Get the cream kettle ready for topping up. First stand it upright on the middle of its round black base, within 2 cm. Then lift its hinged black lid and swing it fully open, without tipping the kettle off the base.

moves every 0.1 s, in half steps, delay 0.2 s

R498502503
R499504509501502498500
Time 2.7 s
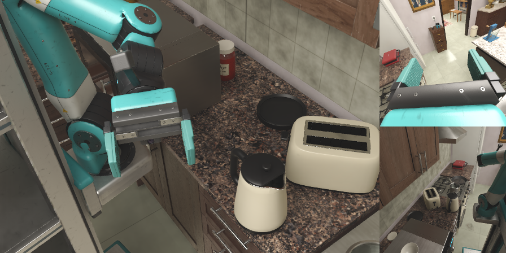C544 R479609346517514402402499483094e413573430

R501510514506504494500
R504518521513506489500
R506526529518508485500
R510534538521512480500
R513538546522514473500
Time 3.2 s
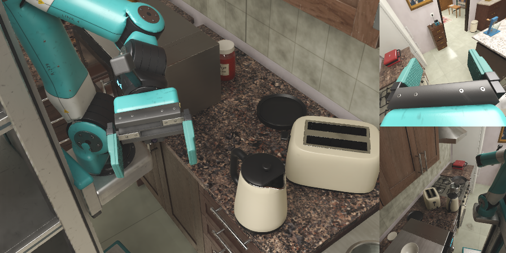C544 R480612349514520403401507487094e414573428

R513538549523514472500
R512538551523514472500
R515538555523516472500
R515536555521516471500
R514536556521516471500
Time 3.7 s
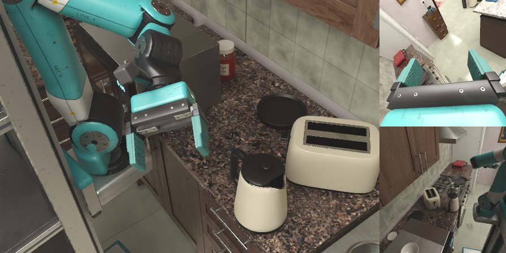C544 R484622361509537407405532504094e419572424

R513536558520514470500
R513536563520516470500
R513536563520516470500
R513536565521516471500
R512534564520516472500
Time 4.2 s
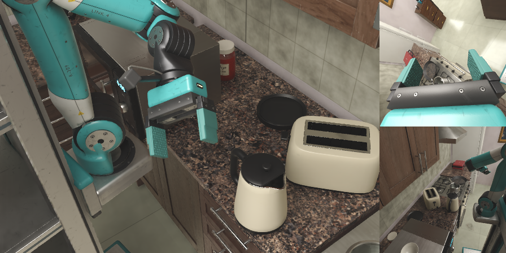C544 R488630373508549413418552522094e423571422

R512536567519518471500
R509538569519520471500
R508538571519520471500
R508536571519520471500
R507538573519520471500
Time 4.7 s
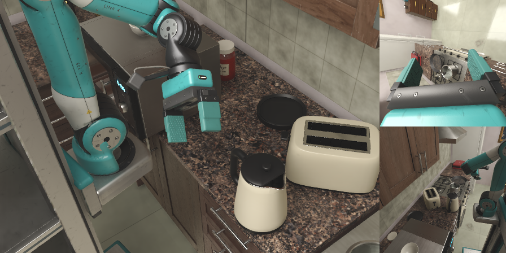C544 R491639389509561421439566544094e429571422

R506540575519522471500
R505540576519522471500
R503540575518522473500
R501540574518522473500
R501544574518524473500
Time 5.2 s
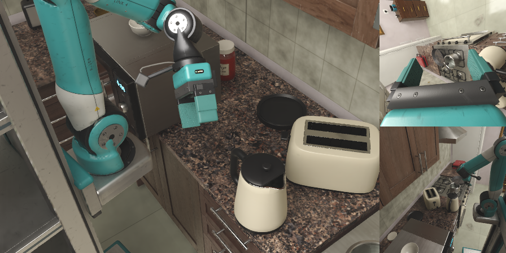C544 R493649409512570430469570565094e435571426

R499544573516524472500
R500546576516526472500
R498546572515526474500
R499550571517526475500
R498552568515524474500
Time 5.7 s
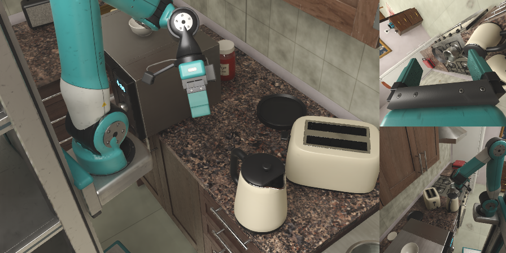C544 R494660427515576437502564577094e441571434

R499552566516526472500
R500554564517526475500
R502556561517526475500
R501558558517526475500
R501560554517528475500
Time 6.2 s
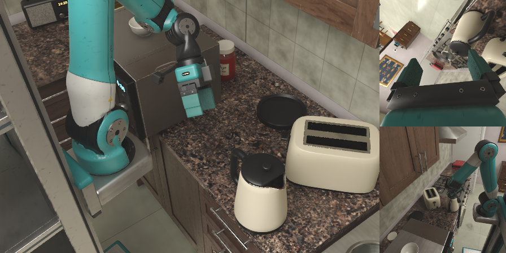C544 R494674444519580443533549580094e448574447

R503562550517528475500
R505564547517526475500
R507566543516526477500
R508568539516526477500
R509568533517526478500
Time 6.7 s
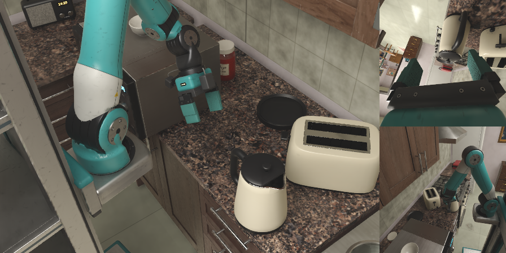C544 R496688456524582449559530575094e454580459

R512570528517526478500
R513564517516522479500
R511556509513518482500
R511542502511514485500
R508530498508510491500
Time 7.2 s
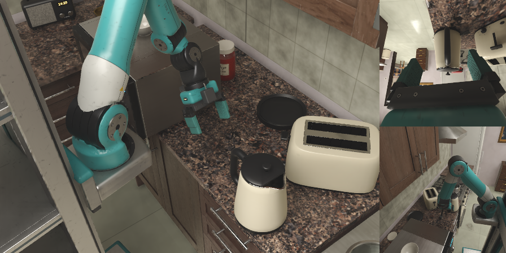C544 R499707465530584454579506561094e464592474

R502518504506506494500
R498508503
hold
hold
R497500498
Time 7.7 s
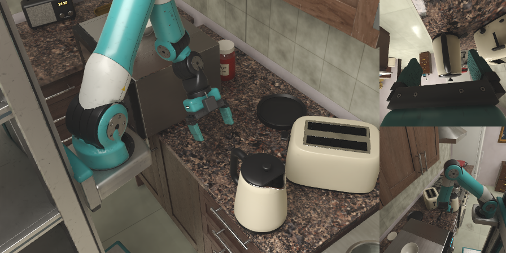C544 R501712465531584456582500557094e466595477

hold
hold
R495500497
hold
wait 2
R507504488500500500460
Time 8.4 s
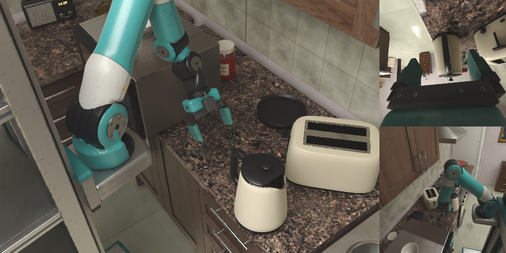C544 R500711464531584456582500557094e466595477

R517506475500500500460
R529510454500500500469
R538514441
R545520434
R545524434
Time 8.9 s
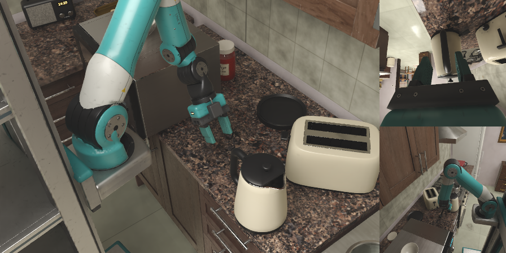C544 R505713458531584456582500558048e470596475

R542526439
R535526446
R527524458
R522524466
R513520477
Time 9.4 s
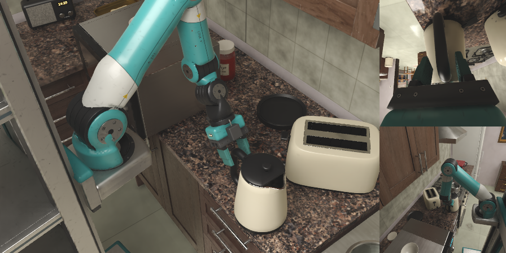C544 R517720442531584456582500557048e487602466

R508516486
hold
R499504497
R499504497498502499460
R499504497498502499460
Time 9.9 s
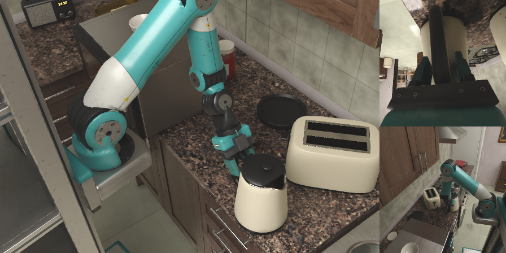C544 R519722438531584456582500558048e491605464

R499504495498500499466
R499502495500500500500
hold
hold
R498492499
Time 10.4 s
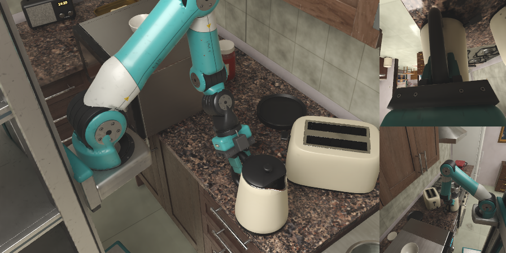C544 R520723438531584456582500558022e492605465

R498482499
R499466502
R498452503
R500450504
R497454505
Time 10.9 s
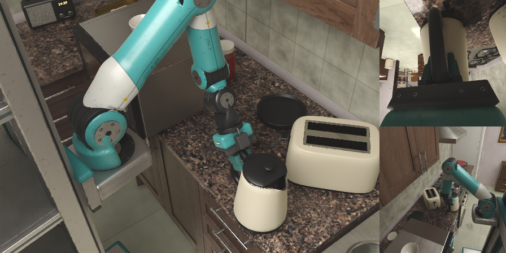C544 R520719439529586458582501557022e490602462

R497470505
hold
hold
hold
R496492507492500493500
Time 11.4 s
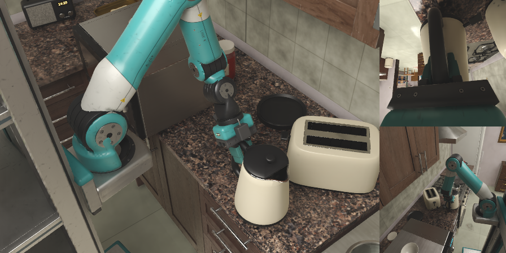C544 R520713439529586458582500557022e485596460

hold
R495486509491500492500
R493478512491498495500
R493466512492496493500
R493454517494494494500
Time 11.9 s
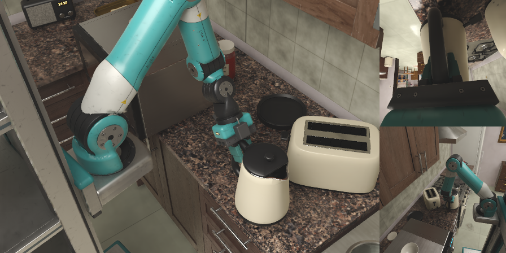C544 R520712440531584456582500557022e484597463

R490442526492490493500
R485434538494486494500
R478436554494482494500
R470442573496476495500
R461456584496472495500
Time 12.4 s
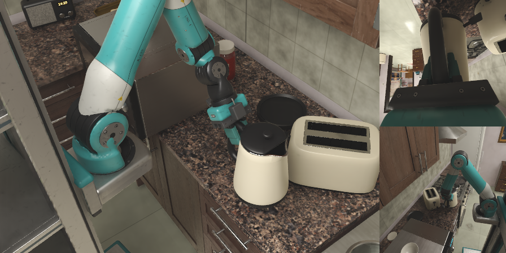C544 R518700447535583457577500564022e474589461

R455468594496468495500
R457482595496468495500
R460490602496466495500
R470494600497466494500
R486496600497466494500
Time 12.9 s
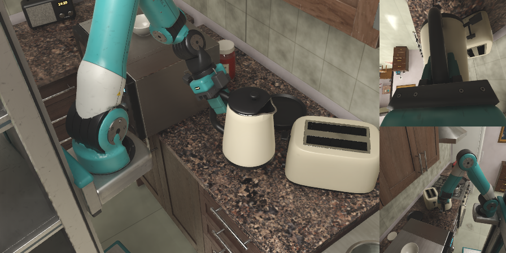C544 R507692472546583469555501584022e456584466

R508494595499466495500
R531492587499466495500
R551492573499468495500
R569490560500468493500
R577494563498468492500
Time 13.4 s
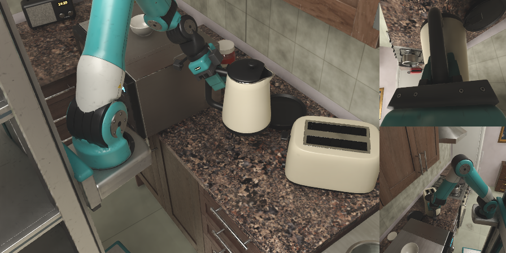C544 R511693497552584485526501596022e456587472

R584492559498468492500
R581494556500468493500
R571494552501472491500
R556496548501476491500
R544496544500480493500
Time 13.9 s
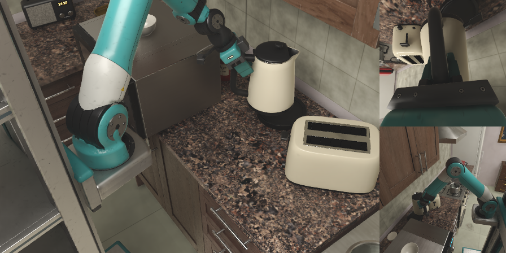C544 R530694511554584499500501600022e465593474

R533496535501486494500
R520496525502490492500
R511494518
R502492508502496492500
hold
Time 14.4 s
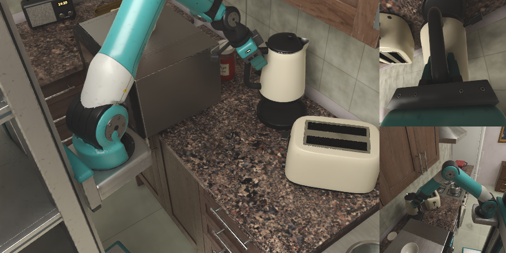C544 R539696521554584507485502599022e472598477

R498490499503500490500
hold
hold
R497490498502500492500
R497490498
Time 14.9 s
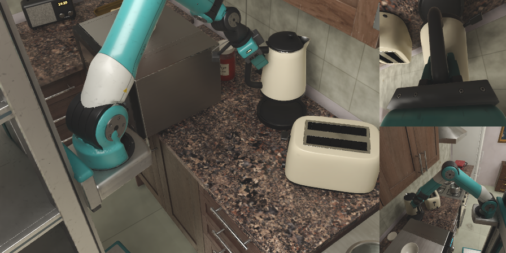C544 R539696522554584508485501599022e472599477

hold
R497492498502500492500
hold
hold
R498502499
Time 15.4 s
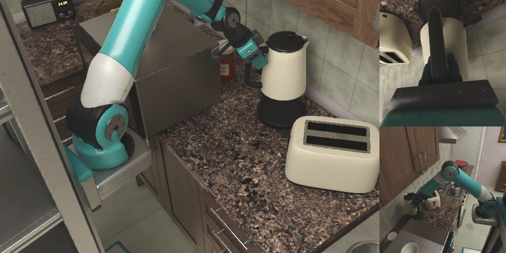C544 R539696522555583509485500599022e472599477

R500514500501500494500
R501534498
R501544498500500496500
R501550498
R501546498502500497500
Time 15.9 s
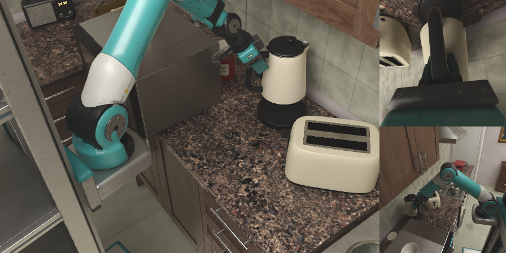C544 R540703522555583508484500599022e475603480

R499542497
R497536498
R496526500
R496520500
R497512498
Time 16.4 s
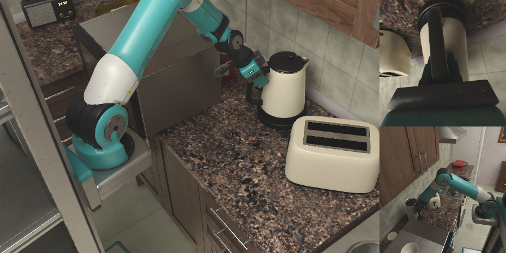C544 R541715522553584509484500599022e478610483

R497508498
R497500498
hold
hold
hold
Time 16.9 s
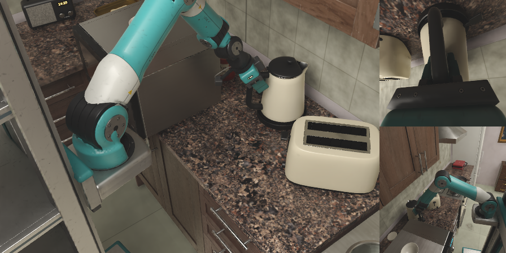C544 R541719522554584509485500599022e480614485

R497496498
R498506499501500503524
hold
R498506496500500500500
hold
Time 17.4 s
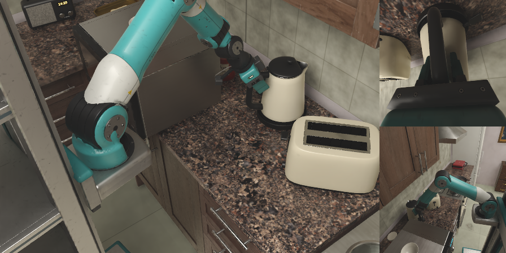C544 R541719522553584509484499599046e480614485

R496502495
R493488496499500497500
R490466497501500494500
R486436497502500489500
R489416496502500485500
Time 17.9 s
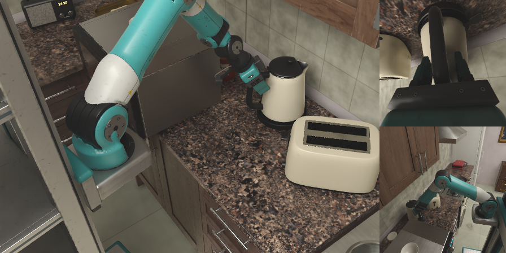C544 R541717522554583509485500599046e480613485

R503404499501500482500
R521406503502502480500
R552432507504502481500
R577464510504500481500
R585490509502500485500
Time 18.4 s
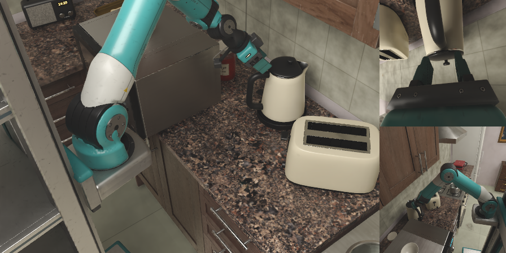C544 R543695522566574510485500599046e472601480

R573502510501500487490
R558514508502500488500
R544520504502500489500
R526520503
R515518502
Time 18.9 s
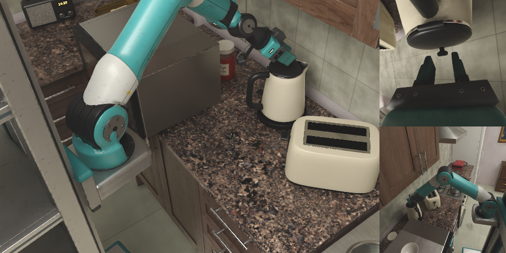C544 R562694525575566511485500599036e479608481

R507512500501500498500
hold
hold
R497502498500500500483
hold
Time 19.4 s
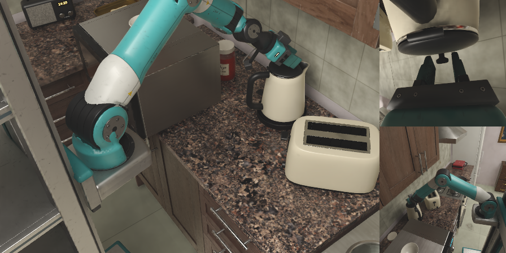C544 R565697525576564511485500599036e483613482

hold
R497500498
hold
hold
R495492497501500498500
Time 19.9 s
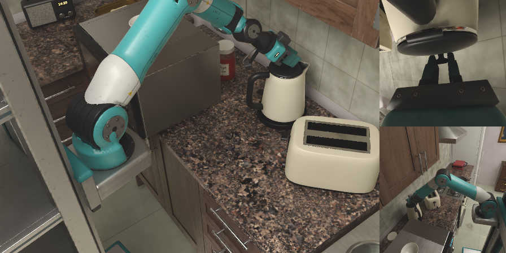C544 R565697525576564512485500599021e483613482

R490484497501500494500
R484470496502500488500
R477466496503500483500
R468460495502500480500
R462462494502500480500
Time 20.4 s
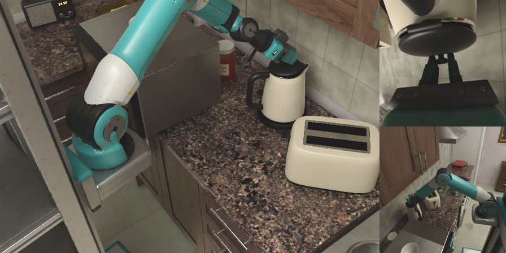C544 R564694525580559512485500599022e481611482

R456466493503500479500
R454472492503500479500
R454480492502500480500
R454488492504500481500
R457494494503500483500
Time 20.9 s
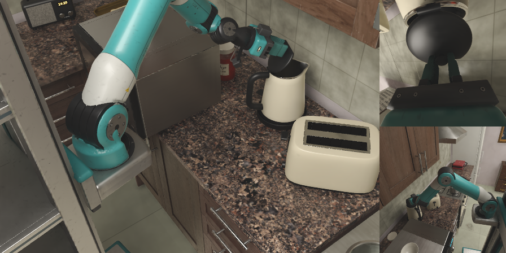C544 R553684523590541514485500599022e471606485

R462498494502500485500
R472500496502500489500
R481502496501500494516
R490500497
R494500499
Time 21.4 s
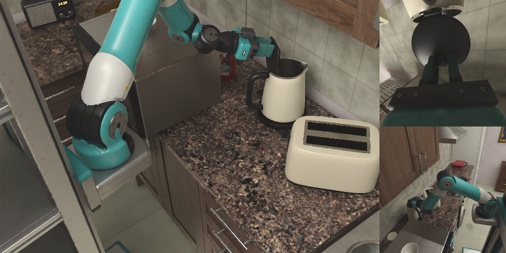C544 R545683522594530514485500599025e466608489

hold
hold
hold
R486498497500500500532
R475494495
R458488492
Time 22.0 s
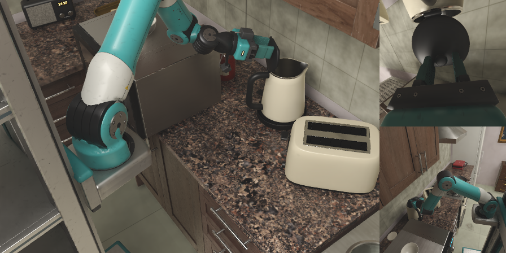C544 R545683522594530514485500599037e466608489

R448484491
R445484492
R454486492
R463490493
R473494494
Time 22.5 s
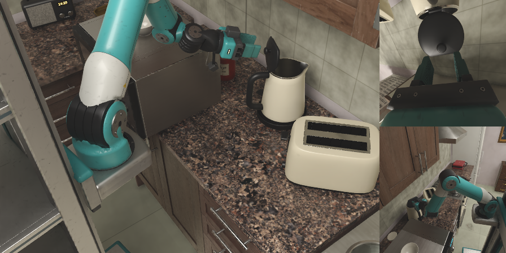C544 R534680521594530515485500599054e459604489

R486498497
hold
R497500498
hold
hold
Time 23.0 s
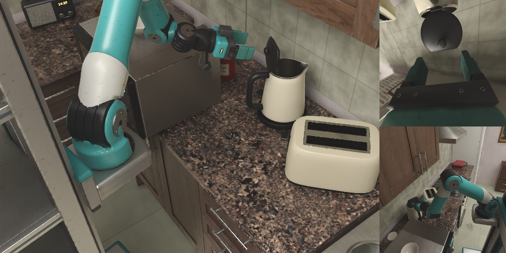C544 R530679520594530514485500599069e455602489

hold
hold
hold
hold
hold
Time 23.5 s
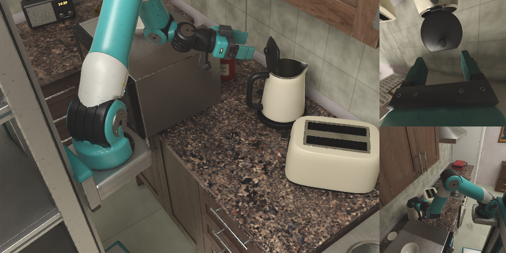C544 R530679520594530514485500599069e455602489

done
